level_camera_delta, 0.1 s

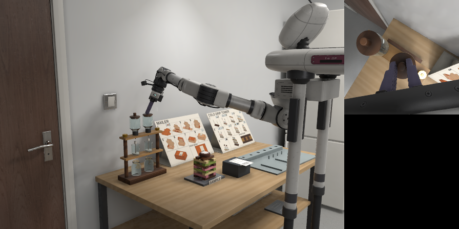R -136 274 1716, -41 91 1, 0 -1 100, 20. Base. Camera 1419, 0 17 99, 100 1 0

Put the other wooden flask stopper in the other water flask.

R500501500500500500507 B500500500
